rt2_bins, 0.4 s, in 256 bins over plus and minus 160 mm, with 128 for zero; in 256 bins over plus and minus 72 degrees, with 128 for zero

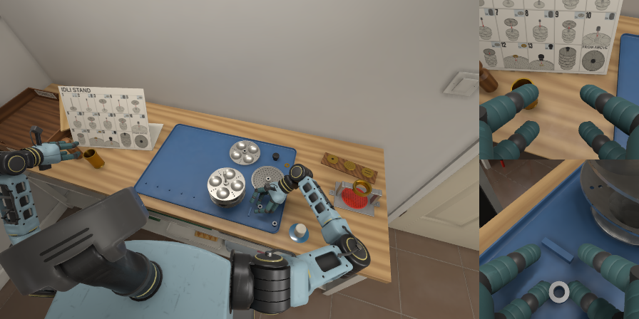R 394 -218 32, -29 70 -65, 92 39 1, 30, tips 19 -23 131, 19 23 131, -19 14 130, -19 -14 130. L 481 469 272, 76 0 -64, 0 -100 0, 34, tips 19 25 131, 19 -25 131, -19 -26 131, -19 26 131. Base. Camera -13 -201 892, 60 6 -80, 6 -100 -4

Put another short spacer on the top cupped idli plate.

0 128 128 134 128 128 128 186 128 128 128 128 128 128 128 127 127 128 129 127 128 128 128 128 128 128 177 128 128 128 128 128 128 128 128 128 128 128 128 128 128 128
